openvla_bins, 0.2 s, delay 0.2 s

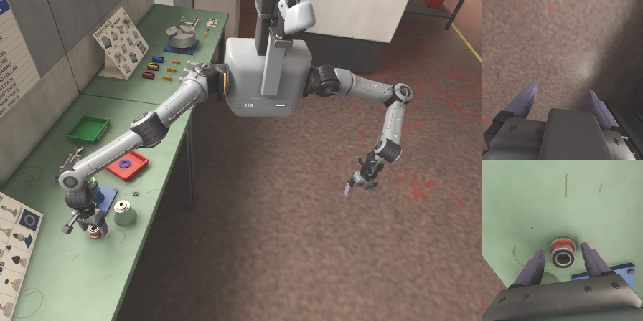R -558 264 1225, -7 68 73, -97 -21 9, 70. L 536 148 1474, -8 69 72, -99 1 -12, 94. Base. Camera 2043, 8 -69 -72

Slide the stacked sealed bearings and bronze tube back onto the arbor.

128 130 130 128 128 128 189 128 128 128 128 128 128 255 128 128 128
